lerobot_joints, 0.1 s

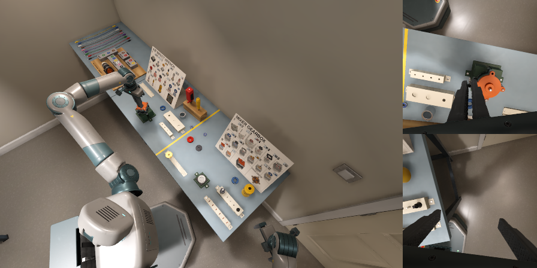R joints 102 43 -89 101 -80 97 -121, 602 -239 163, 0 0 -100, 0 -100 0, 128. L joints 40 130 -57 100 -61 77 15, 215 748 195, 1 -1 -100, -64 77 -1, 8. Torso joints 641. Base. Camera 342 -123 1173, 16 46 -87, 94 -34 -1
{"right_j1.pos": 102.0, "right_j2.pos": 43.2, "right_j3.pos": -89.4, "right_j4.pos": 101.1, "right_j5.pos": -79.8, "right_j6.pos": 96.6, "right_j7.pos": -121.3, "right_grip.pos": 100, "left_j1.pos": 39.6, "left_j2.pos": 130.3, "left_j3.pos": -56.8, "left_j4.pos": 99.5, "left_j5.pos": -60.7, "left_j6.pos": 76.8, "left_j7.pos": 14.7, "left_grip.pos": 6, "t1.pos": 640.9, "forward.pos": 0.0, "left.pos": 0.0, "turn_left.pos": 0.0}

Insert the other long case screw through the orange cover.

{"right_j1.pos": 102.0, "right_j2.pos": 43.2, "right_j3.pos": -89.4, "right_j4.pos": 101.1, "right_j5.pos": -79.9, "right_j6.pos": 96.6, "right_j7.pos": -121.3, "right_grip.pos": 100, "left_j1.pos": 42.9, "left_j2.pos": 129.3, "left_j3.pos": -60.6, "left_j4.pos": 92.0, "left_j5.pos": -62.1, "left_j6.pos": 79.9, "left_j7.pos": -0.7, "left_grip.pos": 0, "t1.pos": 640.9, "forward.pos": 0.0, "left.pos": 0.0, "turn_left.pos": 0.0}
